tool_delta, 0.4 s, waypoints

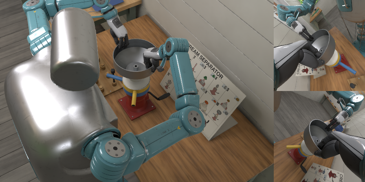R 54 975 860, 1 100 2, -70 -1 72, 0, tips 15 40 124, 21 53 125, 5 54 126. L -84 975 998, 4 100 -1, -70 3 71, 0, tips 16 -39 124, 22 -51 126, 5 -51 126. Base. Camera 1333, -1 80 61, 100 1 0

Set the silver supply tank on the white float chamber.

R500500510500500500500t501514495i500491497m500491495 L500501510500498500501t502485494i498511495m500505497 B500500500
